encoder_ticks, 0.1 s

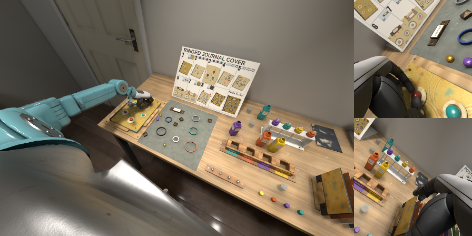R joints 18 53 -3 140 45 -97 39, 400 -304 229, 0 0 -100, 100 0 0, 96, tips 15 -12 123, 21 106 124, 4 106 125. L joints 15 61 -21 76 78 -40 -23, 471 499 23, 0 0 -100, -98 22 0, 4, tips 18 -33 107, 18 -59 108, 7 -45 63. Torso joints 350. Base. Head 34 51. Camera 117 43 598, 52 35 -78, 56 -83 0
2256,2652,2011,3635,2564,941,2496,96,15,-12,123,21,106,124,4,106,125,2224,2745,1810,2918,2931,1592,1792,4,18,-33,107,18,-59,108,7,-45,63,350,0,0,2048,2435,2628

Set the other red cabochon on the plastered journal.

2257,2652,2010,3635,2564,941,2496,96,15,-12,123,21,106,124,4,106,125,2226,2740,1809,2911,2931,1594,1786,0,18,-35,106,19,-56,107,7,-45,63,350,0,0,2048,2435,2628
